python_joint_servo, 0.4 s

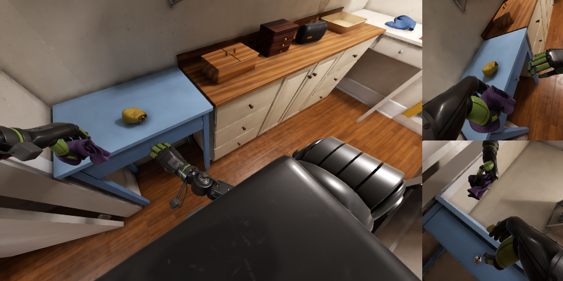R joints -14 9 -36 114 -66 -16 62, 413 14 123, 76 29 -59, 53 25 81, 38, tips 15 21 124, 21 74 126, 4 73 125, -12 74 121, -27 76 109. L joints 48 45 -31 118 65 -89 10, 459 179 264, 0 1 -100, -77 64 1, 15, tips 15 -28 124, 21 -58 126, 4 -59 125, -13 -52 122, -28 -54 109. Torso joints 413. Base. Camera 80 -36 641, 46 -29 -84, -53 -85 0
right.servo_j([-0.239, 0.161, -0.626, 1.996, -1.154, -0.274, 1.089])
right.gripper.move(0.038)
right.move_thumb(0.015, 0.021, 0.124)
right.move_index(0.021, 0.074, 0.126)
right.move_middle(0.004, 0.073, 0.125)
right.move_ring(-0.012, 0.074, 0.121)
right.move_little(-0.027, 0.076, 0.109)
left.servo_j([0.832, 0.785, -0.541, 2.051, 1.142, -1.547, 0.173])
left.gripper.move(0.015)
left.move_thumb(0.015, -0.028, 0.124)
left.move_index(0.021, -0.058, 0.126)
left.move_middle(0.004, -0.059, 0.125)
left.move_ring(-0.013, -0.052, 0.122)
left.move_little(-0.028, -0.054, 0.109)
torso.move(0.413)
base.move(0.000, 0.000, 0.000)

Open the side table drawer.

right.servo_j([-0.025, 0.286, -0.939, 1.709, -1.839, -0.730, 1.916])
left.servo_j([0.842, 0.751, -0.566, 2.027, 1.121, -1.539, 0.163])
left.gripper.move(0.012)
left.move_thumb(0.015, -0.030, 0.124)
left.move_index(0.021, -0.056, 0.125)
left.move_middle(0.004, -0.058, 0.125)
left.move_ring(-0.012, -0.052, 0.122)
left.move_little(-0.028, -0.053, 0.109)
